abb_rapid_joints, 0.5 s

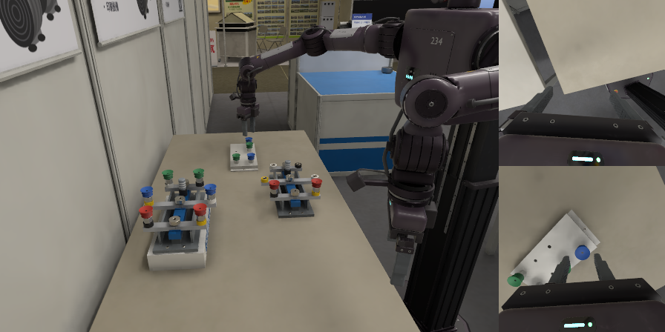R joints 86 61 -116 46 -66 19 -52, 475 -607 87, 0 0 -100, -75 -67 0, 47. L joints 124 69 -135 106 -74 8 92, 436 381 191, 0 0 -100, -52 -86 0, 110. Torso joints 813. Base. Camera 798 792 609, -20 -88 -44, -97 23 -2
T_ROB_R: MoveAbsJ [85.6,60.9,-116.2,45.8,-66.0,18.6,-52.3], vmax, fine, tool0;
T_ROB_R: g_MoveTo 46.7;
T_ROB_L: MoveAbsJ [123.7,68.6,-135.1,105.6,-74.0,7.6,92.2], vmax, fine, tool0;
T_ROB_L: g_MoveTo 110.0;
Set_torso [812.8];
Set_base [0.0,0.0,0.0];

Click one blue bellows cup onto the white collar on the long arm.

T_ROB_R: MoveAbsJ [78.7,57.2,-115.8,40.2,-60.8,21.5,-51.6], vmax, fine, tool0;
